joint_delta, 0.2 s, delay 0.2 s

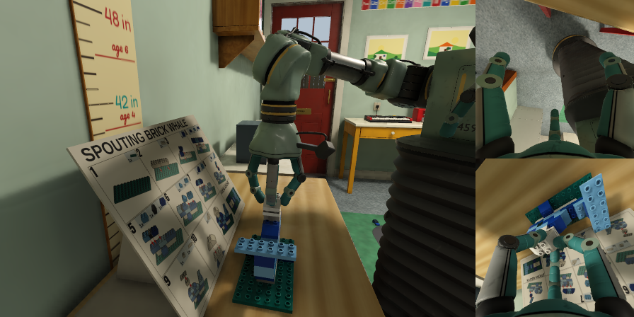R joints 107 24 -112 86 -103 93 -141, 555 -130 132, 1 -3 -100, 99 -16 1, 20, tips 0 -24 146, 5 3 139, -21 12 146. L joints 106 31 -71 125 -110 130 -32, 345 114 276, 0 0 -100, 10 -100 0, 142, tips 0 82 147, 71 -41 147, -71 -41 147. Torso joints 274. Base. Camera 806 230 334, -43 -86 -27, -90 44 0

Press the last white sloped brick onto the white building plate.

R488530515534488461530485t501513495i500500500m513482491 L500499499498500500499500 B500500500
